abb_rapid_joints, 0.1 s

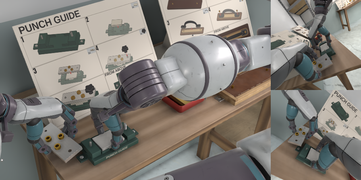R joints 89 11 -85 105 25 -96 86, 627 193 795, -1 -2 -100, 100 2 -1, 27, tips 21 26 153, 22 92 154, 9 55 79. L joints 75 62 -58 90 118 -61 -71, 686 309 799, 1 -21 -98, -17 96 -21, 48, tips 22 -25 153, 34 -93 155, 9 -93 155. Torso joints 422. Camera 36 544 1442, 65 -48 -59, -58 -81 2
T_ROB_R: MoveAbsJ [88.8,11.1,-85.1,104.9,25.0,-95.5,85.6], vmax, fine, tool0;
T_ROB_R: g_MoveTo 26.7;
T_ROB_R: Set_thumb [21.4,26.3,153.0];
T_ROB_R: Set_index [21.7,91.6,154.5];
T_ROB_R: Set_middle [8.8,55.2,78.7];
T_ROB_L: MoveAbsJ [75.0,61.6,-58.2,90.1,117.6,-60.6,-71.4], vmax, fine, tool0;
T_ROB_L: g_MoveTo 47.9;
T_ROB_L: Set_thumb [21.9,-24.5,153.3];
T_ROB_L: Set_index [34.1,-92.6,154.8];
T_ROB_L: Set_middle [8.8,-93.0,154.7];
Set_torso [422.1];

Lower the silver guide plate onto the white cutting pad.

T_ROB_R: MoveAbsJ [88.8,11.0,-85.1,104.8,25.1,-95.4,85.5], vmax, fine, tool0;
T_ROB_R: g_MoveTo 25.3;
T_ROB_R: Set_thumb [21.4,25.3,153.0];
T_ROB_R: Set_index [21.7,92.6,154.5];
T_ROB_R: Set_middle [8.8,54.2,78.7];
T_ROB_L: g_MoveTo 33.2;
T_ROB_L: Set_thumb [25.1,-54.6,146.2];
T_ROB_L: Set_index [31.9,-76.4,151.8];
T_ROB_L: Set_middle [8.2,-80.3,151.4];
